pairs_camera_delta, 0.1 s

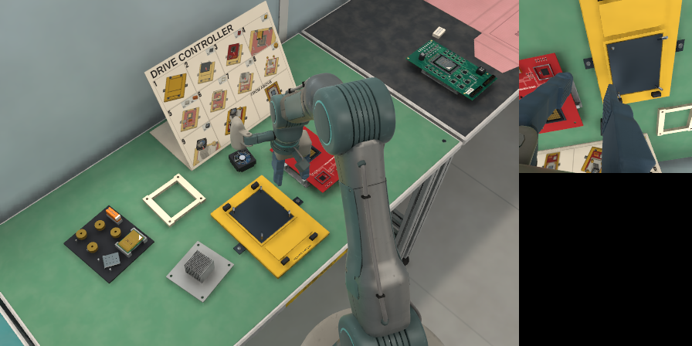R 53 13 1466, -5 60 80, -96 19 -21, 52. Base. Camera 1273, 1 -60 -80

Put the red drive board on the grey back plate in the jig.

position x=+50 y=-18 z=+14 rotation rx=-0.3 ry=-5.1 rz=-6.2 | base forward=+0 left=+0 turn_left=+0.0
